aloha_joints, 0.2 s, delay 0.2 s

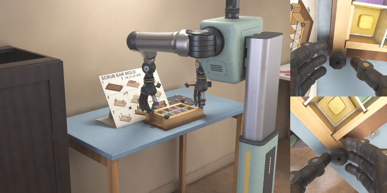R joints 95 55 -125 131 -64 -18 -154, 347 -263 923, 0 -1 -100, 71 -71 1, 23, tips 0 -21 145, 23 16 146, 0 20 147, -23 17 146. L joints 89 3 -112 76 -68 4 156, 533 -18 924, -1 0 -100, -99 14 1, 36, tips 0 27 145, 23 -26 147, 0 -26 147, -23 -26 147. Torso joints 845. Base. Camera -780 1721 1638, 59 -76 -28, -79 -61 -1
[1.547, 0.045, -1.957, 1.325, -1.189, 0.073, 2.731, 0.29, 0.000, 0.027, 0.145, 0.023, -0.026, 0.147, 0.000, -0.026, 0.147, -0.023, -0.026, 0.147, 1.656, 0.957, -2.189, 2.286, -1.123, -0.317, -2.685, 0.18, 0.000, -0.021, 0.145, 0.023, 0.016, 0.146, 0.000, 0.020, 0.147, -0.023, 0.017, 0.146, 0.845, 0.000, 0.000, 0.000]

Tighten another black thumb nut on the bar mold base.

[1.549, 0.043, -1.963, 1.324, -1.186, 0.078, 2.701, 0.19, 0.000, 0.022, 0.145, 0.023, -0.019, 0.147, 0.000, -0.019, 0.147, -0.023, -0.019, 0.147, 1.628, 0.967, -2.152, 2.281, -1.139, -0.308, -2.171, 0.05, 0.000, -0.008, 0.140, 0.023, 0.010, 0.145, 0.000, 0.009, 0.144, -0.023, 0.011, 0.145, 0.845, 0.000, 0.000, 0.000]
